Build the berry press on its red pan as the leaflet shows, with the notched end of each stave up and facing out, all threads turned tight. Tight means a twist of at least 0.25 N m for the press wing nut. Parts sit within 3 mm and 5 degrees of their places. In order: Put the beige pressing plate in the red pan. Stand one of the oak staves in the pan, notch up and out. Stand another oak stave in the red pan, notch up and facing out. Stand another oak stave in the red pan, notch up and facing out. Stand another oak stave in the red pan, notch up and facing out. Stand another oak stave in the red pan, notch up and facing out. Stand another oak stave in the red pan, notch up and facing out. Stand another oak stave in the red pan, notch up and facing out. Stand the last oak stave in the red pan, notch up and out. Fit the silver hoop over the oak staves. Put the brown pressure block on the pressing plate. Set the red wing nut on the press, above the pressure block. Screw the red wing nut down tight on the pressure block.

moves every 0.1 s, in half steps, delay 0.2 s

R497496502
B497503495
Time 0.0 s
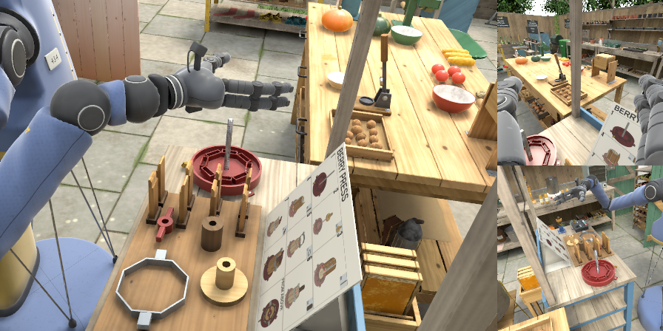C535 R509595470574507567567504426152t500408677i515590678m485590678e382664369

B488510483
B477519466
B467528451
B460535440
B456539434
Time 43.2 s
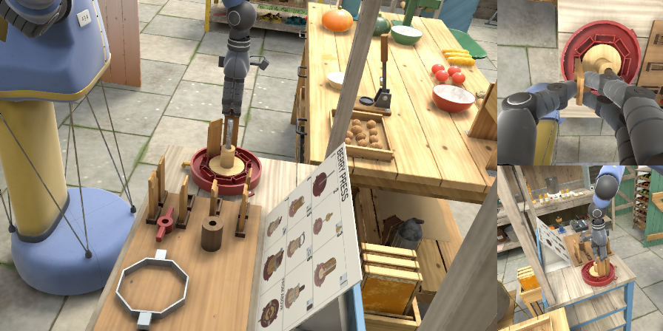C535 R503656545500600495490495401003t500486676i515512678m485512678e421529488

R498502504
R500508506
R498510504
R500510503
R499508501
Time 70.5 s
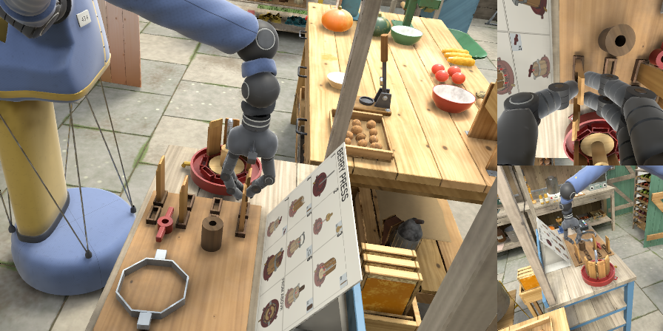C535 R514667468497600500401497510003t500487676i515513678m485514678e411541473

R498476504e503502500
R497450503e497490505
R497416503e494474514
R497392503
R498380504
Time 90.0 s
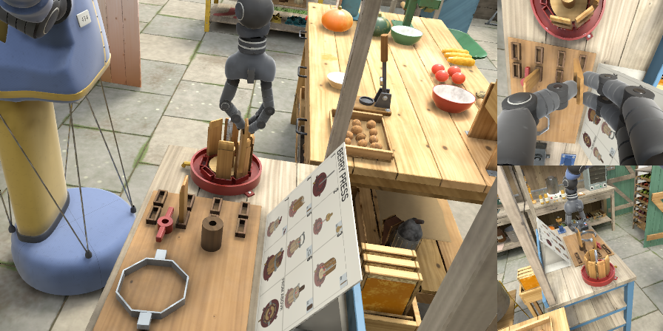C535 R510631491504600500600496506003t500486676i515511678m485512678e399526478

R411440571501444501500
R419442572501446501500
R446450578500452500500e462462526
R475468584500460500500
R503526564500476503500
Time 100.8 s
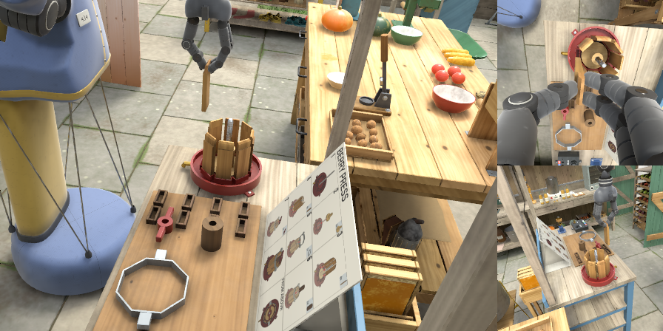C535 R485619532504600499599496490003t500487676i515513677m485512678e380508487

R496608501
R497598503
R500572503
R498550504
R497532503
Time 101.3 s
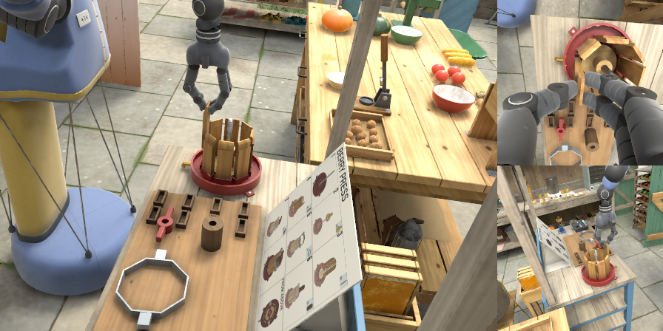C535 R486648531504600499599496490003t500487676i515513677m485512678e392520480

R496524501
R499510501
hold
hold
hold
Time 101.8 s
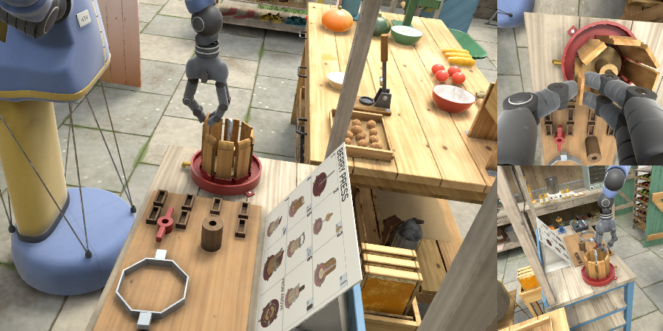C535 R486656531505600500599495490003t500487676i515513677m485512678e396524478

R497502503499498499500
R496508501497496500500
R497510500
R499510501497498500500
R497510503
R497510503
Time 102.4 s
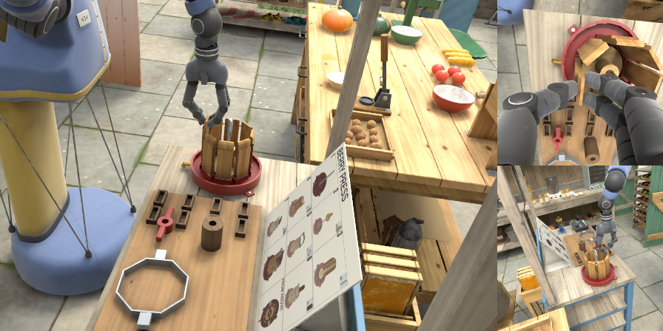C535 R486658531505600499600495492003t500487676i515513677m485512678e397524479

R497512503
R499516501
R499518501
R497518503
R497512503
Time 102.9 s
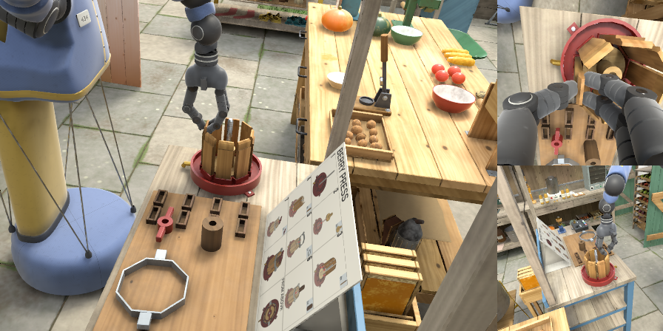C535 R486662531505600498600495492003t500487676i515513677m485512678e399525478

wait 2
Rt500508497i500494498m500493497
Rt500503499i500498499m500497499
R497500503t500499500i500501500m500501500
Rt500498500i500502500m500502500
Rt500497500i500503500m500503500
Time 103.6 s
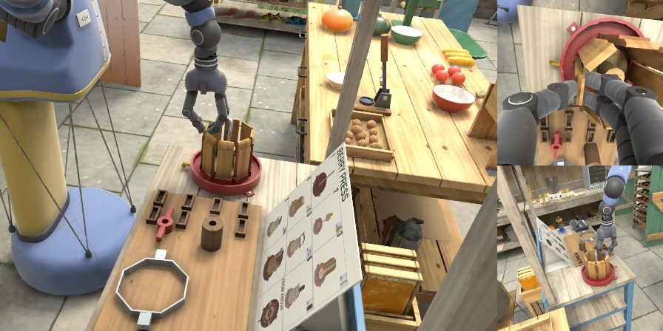C535 R486664531505600498600495492004t500486676i515513678m485512679e400527478

Rt500496500i500504500m500504500
hold
Rt500497500m500504500
hold
hold
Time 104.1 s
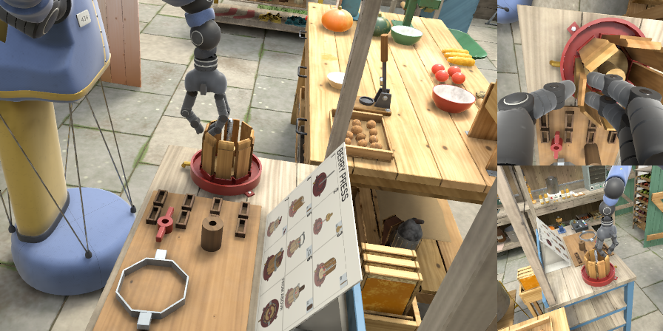C535 R485665531505600498600495492013t500481677i515518678m485517679e401527478

R499496501m500500499
R499484501
R497464503
R495440491499500499500t500491500i500509500m500509500
R490422471496500496500t500483500i500517500m500517500
R486438443492500491500t500477500i500524500m500524500
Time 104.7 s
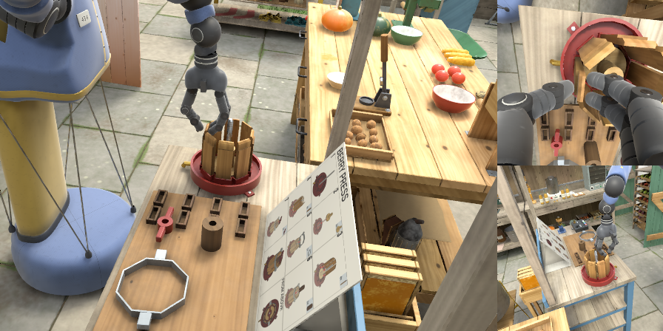C535 R486661531505600498600495492015t500480677i515518678m485518678e399525478

R480482414489498488500t500474500i500527500m500526500
R478520394488498487500t500473500i500527500m500527500
R480534387487500485500t500473500i500527500m500527500
R478534388484500485500t500474500i500527500m500527500
R478532391484500488500t500473500i500527500m500527500
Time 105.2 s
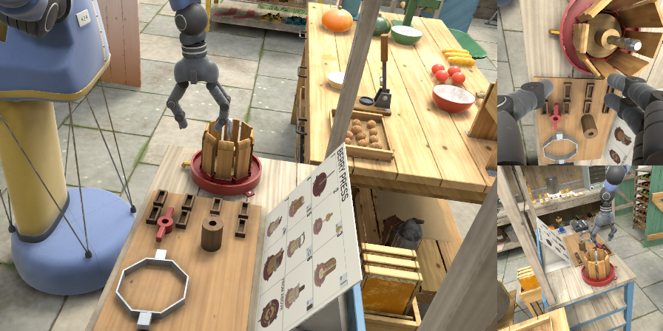C535 R482652513514599492599486494080t500448677i515550678m485550678e381528470

R477532390485500492500t500478500i500519501m500519501
R480534390488500495500t500489500i500510500m500510500
R481536388492500499500t500495499i500507499m500507499
R480534387494500502500t500496499
R478534385497500505500t500498499
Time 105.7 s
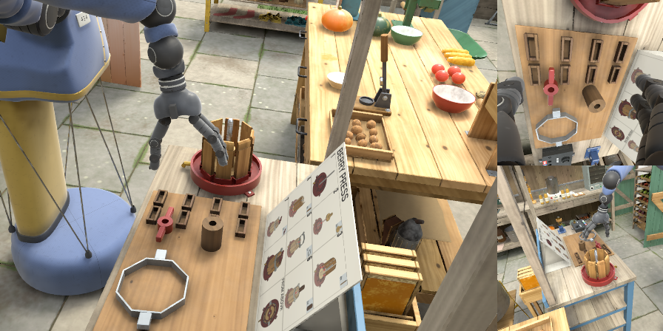C535 R478662483524596482597475496152t500410677i515586679m485586679e363545457

R480534387501500510500t500499500i500501500
R481532386506500513500
R483532387512500516500e510522491
R481532386513500518500e527514495
R480532384513500518500e543512497
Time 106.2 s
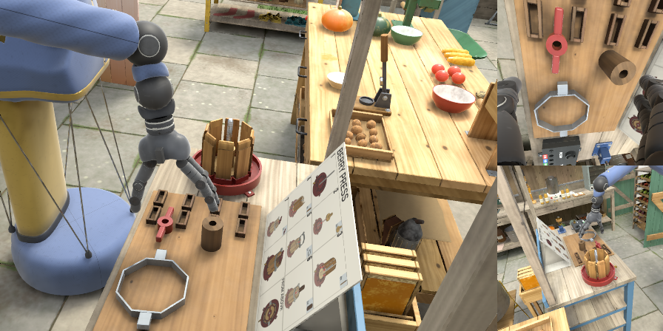C535 R473671452517597484598482497152t500408677i515591678m485590678e355557451

R482530393515500516500e551512497
R484526407512500513500
R487524434508500509500
R492526467502500506500
R496520493
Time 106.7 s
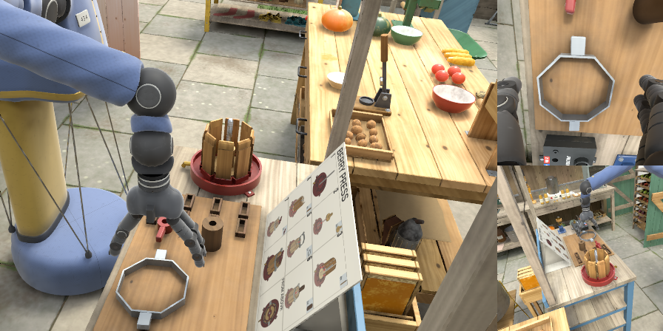C535 R469680423503600498600497496152t500408677i515591678m485590678e364559451

R497508503
hold
hold
hold
R499502493t500502501i500498501m500498501
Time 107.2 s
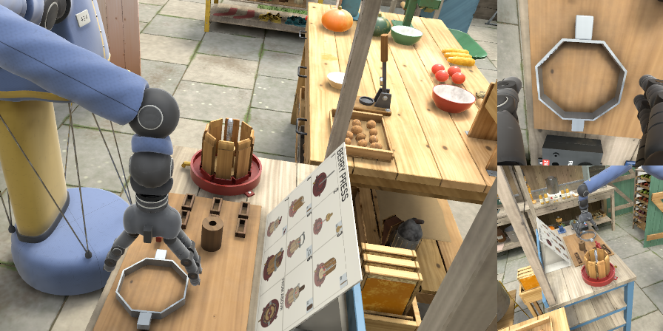C535 R468685419500600500600500496152t500408677i515591678m485590678e368561450

R500508484t500508503i500494502m500494502
R498520489t500503501i500498501m500498501
R499530499t500508502i500494502m500494502
R497532503t500513504i500490503m500489503
R497526503t500515504i500488503m500488503
